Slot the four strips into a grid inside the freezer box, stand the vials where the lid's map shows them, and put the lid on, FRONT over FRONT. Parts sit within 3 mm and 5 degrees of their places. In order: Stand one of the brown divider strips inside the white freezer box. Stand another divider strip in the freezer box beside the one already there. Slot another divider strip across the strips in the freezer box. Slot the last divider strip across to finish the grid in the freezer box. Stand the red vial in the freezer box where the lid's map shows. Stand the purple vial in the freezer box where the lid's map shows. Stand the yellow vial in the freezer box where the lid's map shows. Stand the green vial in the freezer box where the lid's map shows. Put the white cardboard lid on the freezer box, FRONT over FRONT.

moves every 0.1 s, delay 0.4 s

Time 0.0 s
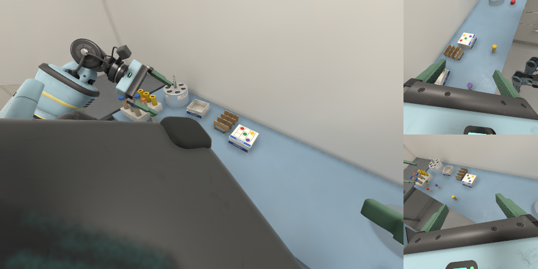C548 R565547264494559581600509501110e603567175 L470570352580560496468537413110e386578303 E560549

hold
B500502503
B501505510
B503511520
B504517531
B505522540
B506526548
B506529555
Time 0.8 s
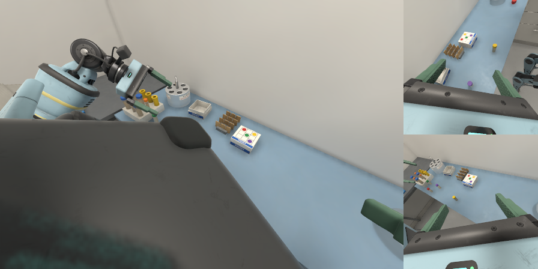C548 R565547264494559581600509501110e603567174 L470570352580560496468537413110e386578304 E560549

B506532560
B507535564
B507536566
B507536568
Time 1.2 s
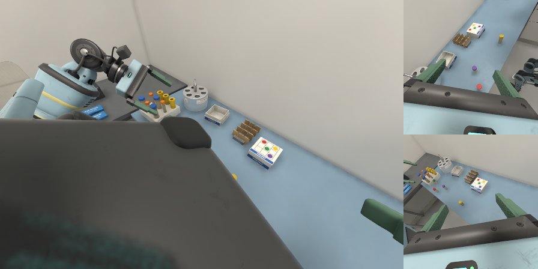C548 R565547264494559581600509501110e603567175 L470570352580560496468537413110e385578303 E560549

B507536567
B507535564
B507532560
B506529555
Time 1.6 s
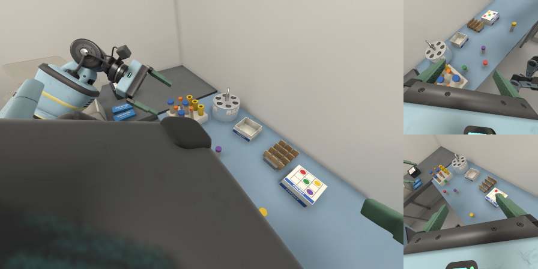C548 R565547264494559580600509501110e603567170 L470570352580560496468537413110e388578303 E560549

B505526548
B505522540
B504517531
B503511522
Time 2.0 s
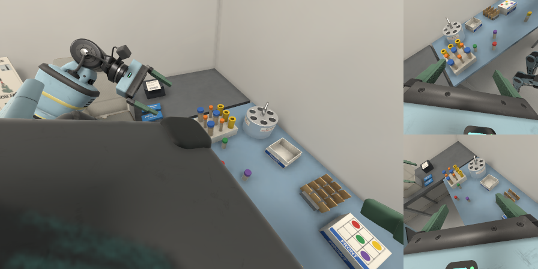C549 R565547264494559580600509501110e603567175 L470570352580560496468537413110e385578303 E560549

B501505512
hold
hold
hold
